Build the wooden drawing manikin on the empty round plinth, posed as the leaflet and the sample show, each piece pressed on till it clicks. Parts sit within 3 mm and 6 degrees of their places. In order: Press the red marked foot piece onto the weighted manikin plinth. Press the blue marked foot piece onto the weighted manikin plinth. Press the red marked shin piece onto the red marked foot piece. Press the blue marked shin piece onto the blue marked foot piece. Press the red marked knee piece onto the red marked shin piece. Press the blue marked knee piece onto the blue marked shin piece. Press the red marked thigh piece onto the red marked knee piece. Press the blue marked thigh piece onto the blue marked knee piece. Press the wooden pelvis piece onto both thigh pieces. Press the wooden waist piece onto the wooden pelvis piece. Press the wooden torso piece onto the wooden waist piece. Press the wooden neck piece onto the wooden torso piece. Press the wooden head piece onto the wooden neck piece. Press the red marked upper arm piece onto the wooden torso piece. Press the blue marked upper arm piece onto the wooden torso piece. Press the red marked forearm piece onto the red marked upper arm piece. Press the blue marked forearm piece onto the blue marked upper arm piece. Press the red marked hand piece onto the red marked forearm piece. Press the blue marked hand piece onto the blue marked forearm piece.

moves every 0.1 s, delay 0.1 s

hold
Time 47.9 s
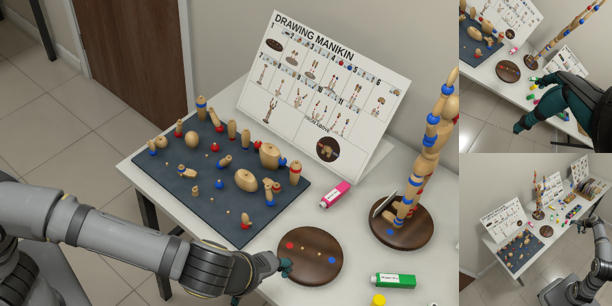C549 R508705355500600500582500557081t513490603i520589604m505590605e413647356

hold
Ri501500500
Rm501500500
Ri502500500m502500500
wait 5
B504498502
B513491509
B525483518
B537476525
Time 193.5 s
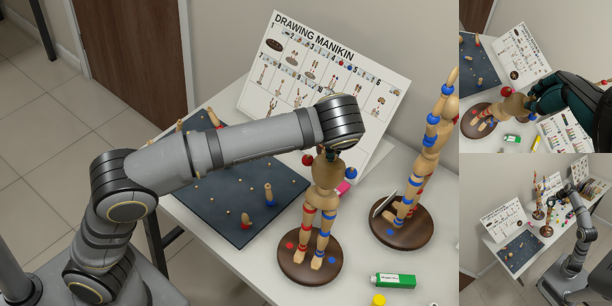C549 R542678405502600501539499592009t514528604i520550606m506549605e459647364

hold
hold
Rt501505499
R500501500t500502500i500498500m500499500
Rt500499500i500501500m500501500
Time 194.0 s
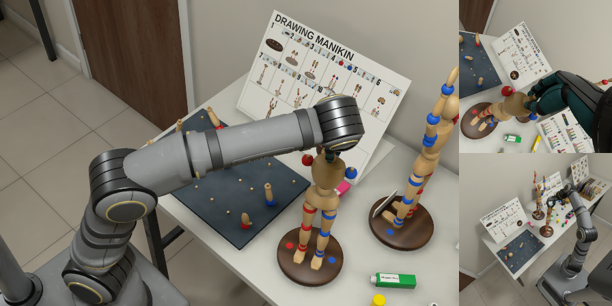C549 R542678405502600501538499592010t514528605i520550606m506549605e459647364

R501500500
R501498500t500501500i500499500m500499500
R501497500t500501500i499500500m500500499
R500496500t500499500i500501500m500501500
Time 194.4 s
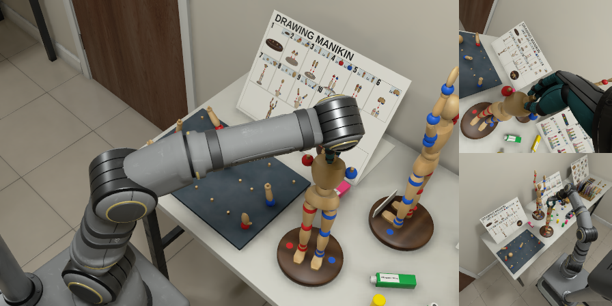C549 R542678405502600501539498592011t514527605i520551606m506550605e459647364

R500495500500500501500t500497500i500504500m500504500
R500495500t500499499i500501499m500502500
R500495500500500502500t500501499m500501500
R500495500t500502500i500498500m500499500
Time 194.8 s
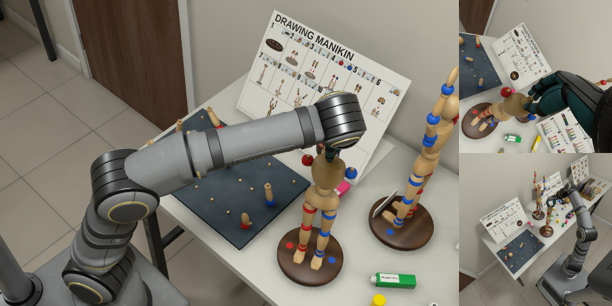C549 R542676405501600501539499592014t514526604i520553606m506552605e459648364

Rt499502500i500498500
R500498500
hold
Rt500504500i500495500m500496500
Rt500502499i500498499m499499499
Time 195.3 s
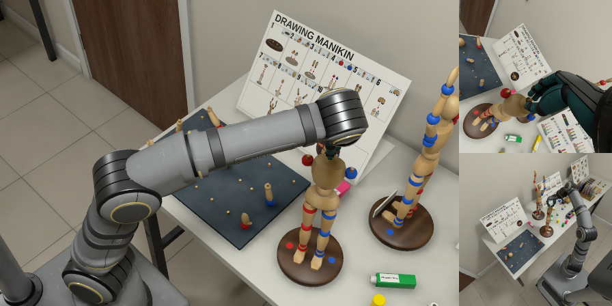C549 R541675405500600501538499592011t513528604i520551606m506551605e460648364

Rt500501500i500498500m500499500
Ri500499500
Rt500504499i499497499m500498499
Rt500500501i500498500m500499500
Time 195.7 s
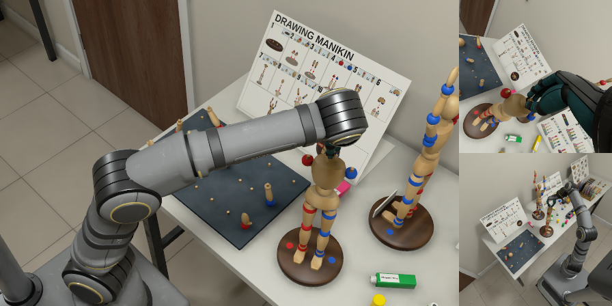C549 R541675405500600501538499592005t513531604i520547605m506549604e460648364

Rt500501500i500499500
Rt500503499i500498500m500499500
Rt500502500i500499500m500498500
Rt500503499i500498499m500499499
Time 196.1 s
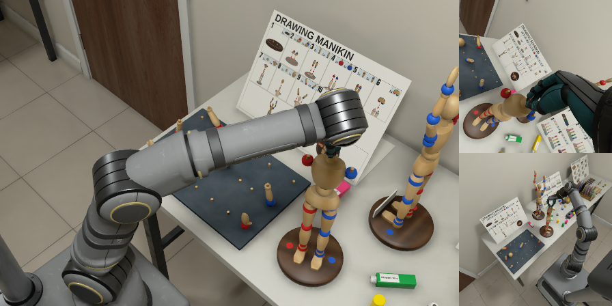C549 R541675405500600501538499592002t513532604i520546605m506548605e460648364

R501501500t500506498i499497499m500498499
R501503500t501509496i499496498m499497498
R501504500t501508498
R500506500m500496499
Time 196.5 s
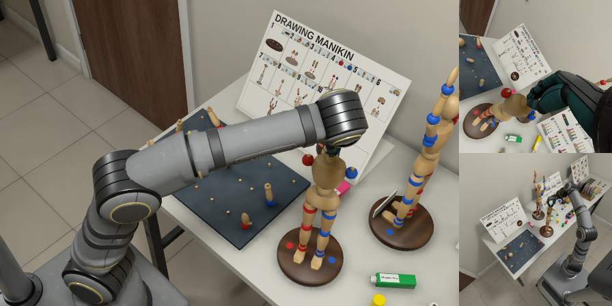C549 R541676405500600501538499592000t513535603i519544604m505547604e460648364

R501508500t500505498
R501510500t500506498
R501511500
R501513500
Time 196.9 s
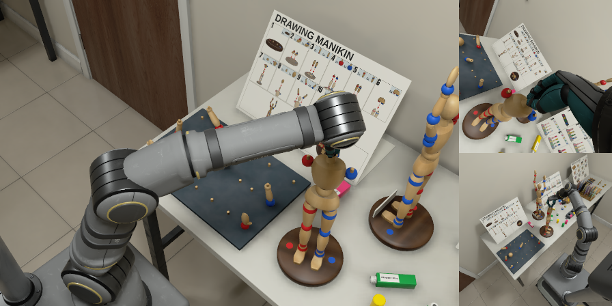C549 R541676405501600501539498592000t514534603i519542603m505546604e459647364

R502500501
R503500501
hold
hold
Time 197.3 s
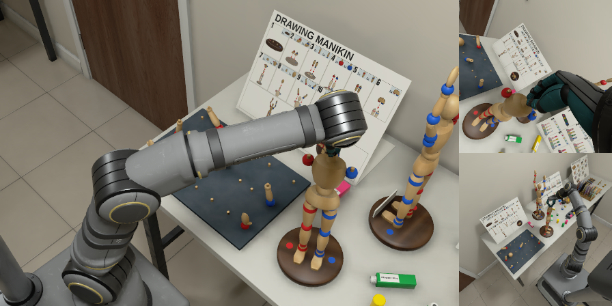C549 R541676405500600501539499592000t514535603i519543604m505547604e460648364

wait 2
Rt500503499m500498499
Rt500499500i500499500m500499500
Ri500501500m500501500
Rt500498500i500502500m500502500
Rt500498500i500504500m500503500
Rt500497500i500504500m500504500
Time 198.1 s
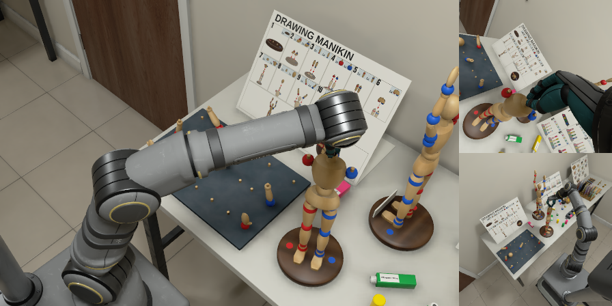C549 R541676405500600501538499592000t514533604i519543603m505548604e460648364

Rt500491500i501512501m500511501
Rt499490501i501515502m500512502
Ri500516502m500512502
Ri500510501m500507501
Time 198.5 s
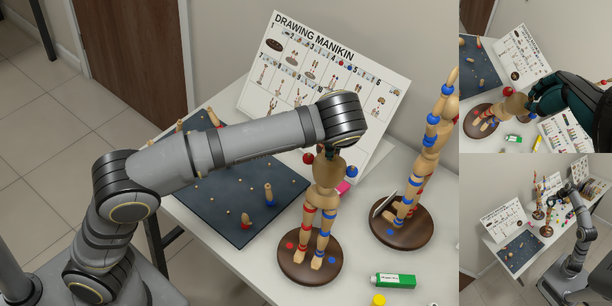C549 R541676405500600501538499592020t513525604i520556605m505558605e460648364

R500500500i500501500m500499500
Rt500499500i500497500m500496500
R497497503t500493500i500502500m500502500
R493492509t500488500i500509500m500509500
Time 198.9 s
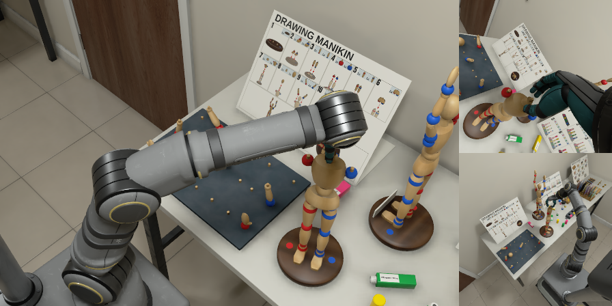C549 R541676405500600501539499592027t513521605i520560605m505560606e459648364

R484495520t500488500i500510500m500511500
R474506532499500500500i500507500
R466519540
R463528543
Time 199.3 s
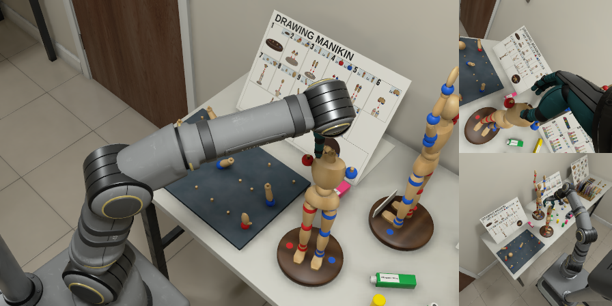C549 R535676413500600500538500592047t513510605i520569605m505570606e452645367

R463533543
R464534543
R465534543
R465534542
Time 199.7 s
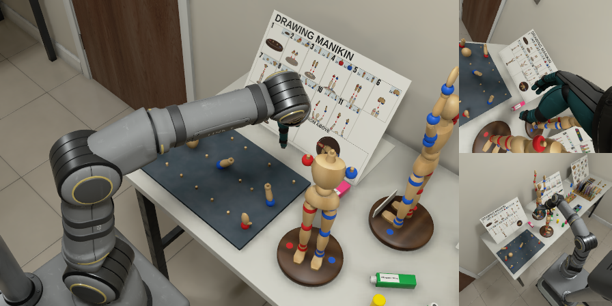C549 R520690431500600500539500592049t513509605i520570605m505570606e442644371

R464534542
R464534542
R464534542
R465534542500499501500
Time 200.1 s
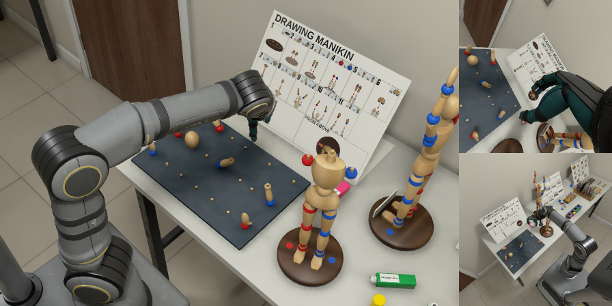C549 R508701444500600500539500592049t513509605i520570605m505570606e439644372

R465534542
R465534543500500500500
R464534543
R464534543
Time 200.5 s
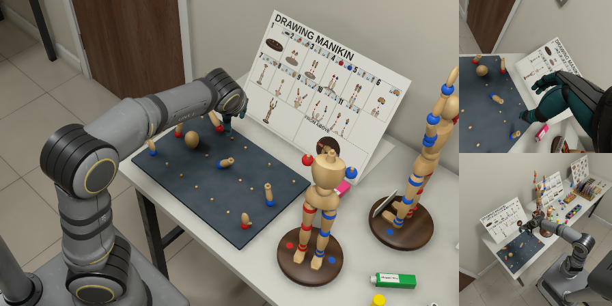C549 R495714460500600499538501592049t513509605i520570605m505570606e446645374

R464534543
R464535543
R465537542
R467540540500500500500
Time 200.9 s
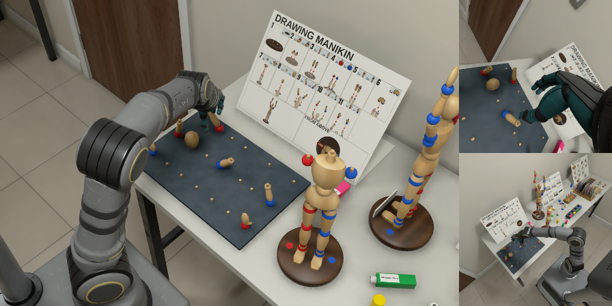C549 R481726476500600499538501592049t513509605i520570605m505570606e456649383

R472544534
R478549527
R485547518
R492539510
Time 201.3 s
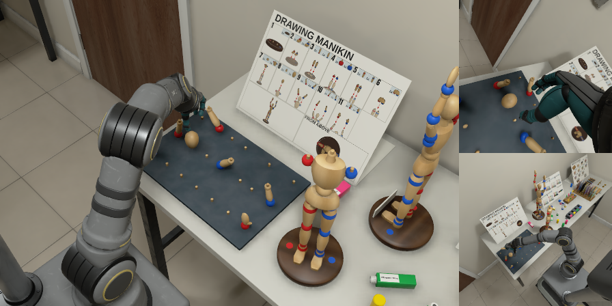C549 R470745489499600498538502593049t513509605i520570605m505570606e457655398

R498526503
R501513500
hold
R502500500500499500500
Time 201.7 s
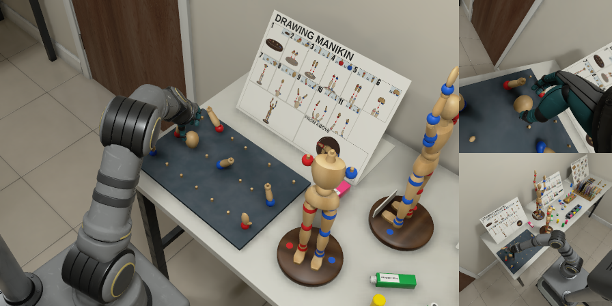C549 R469752490500600499538501592049t513509605i520570605m505570606e455658403

hold
R502499500500500500500
hold
hold
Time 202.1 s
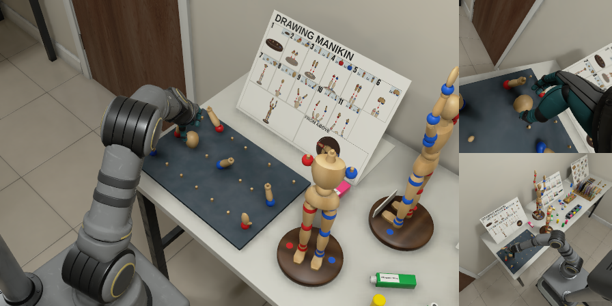C549 R469752490500600499538501593049t513509605i520570605m505570606e455658403

hold
R503507500501500501500
R504513501t500503500i500497500m500497500
R503517501501500501500t500505500i500498500m500498500
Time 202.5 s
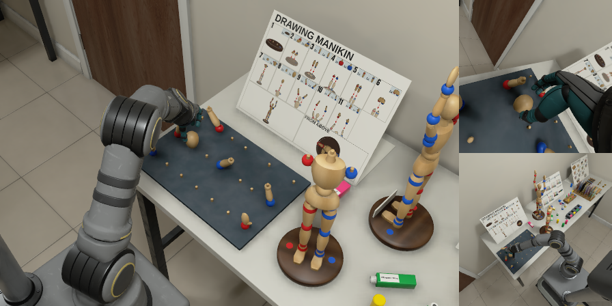C549 R470754490499600499538501593048t513509605i520570605m505570606e455659404

R502514501t500502500i500498500m500498500
R501509500t500503500i500498500m500498500
Rt500499500i500499500
hold
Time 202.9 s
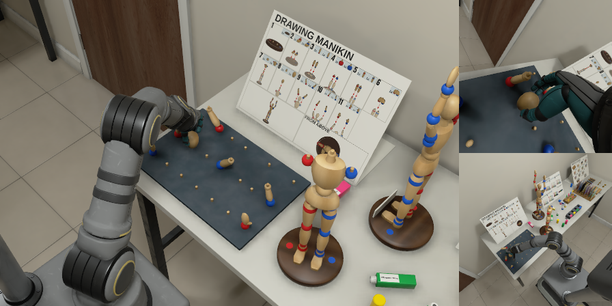C549 R470758490499600500538501593043t513512605i520567605m505567606e454660406

Rt500502500i500497500m500497500
Rt500505500i500495500m500494500
Ri500495500
Rt500505500i500495500m500494500
Rt500504500i500495500m500494500
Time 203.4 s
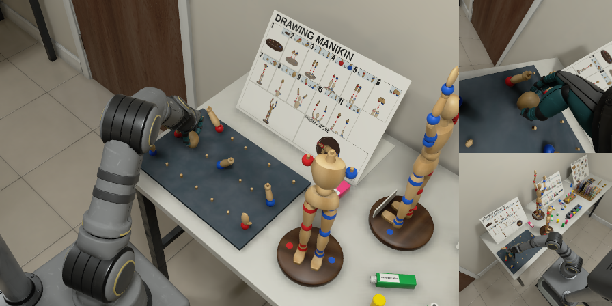C549 R470758490499600500538501593034t513516605i520562605m505562606e454660406

Rt499500500i500495500m500499500
Rt500503499i500499500m500498499
Rt500508498i500499499m500497498
Rt501512498i499498499m500495498
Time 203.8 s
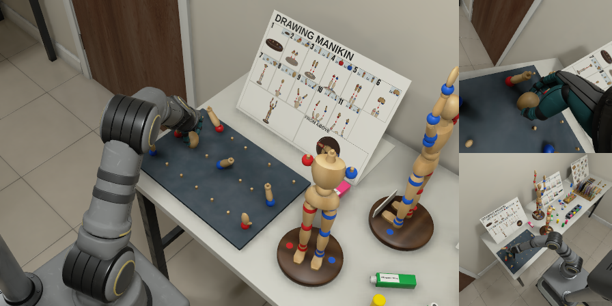C549 R470758490499600500538501593032t513515605i520560606m505560606e454660406

Rt501509499m500496499
R500497499m500495499
R500488499i500496500
R502476498
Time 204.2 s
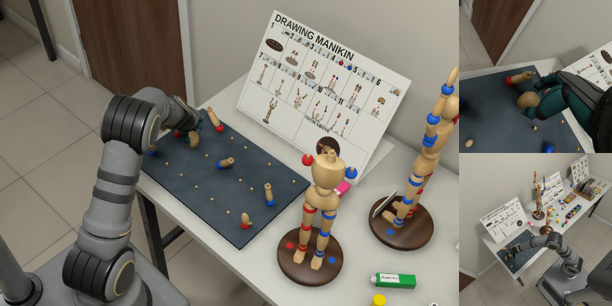C549 R470758490499600500538501593031t513517605i520560605m505560605e455660405

R509462491
R516453482
R523450473t500509498
R528452467t500510498i499496499
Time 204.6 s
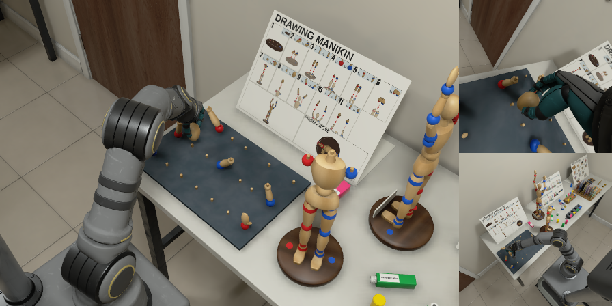C549 R474744486499600500538500592031t513517605i520560606m505560606e458653394

R532455463500500500500t500511498m500494498e503483454
R533457461i499495499
R534457460
R534458460
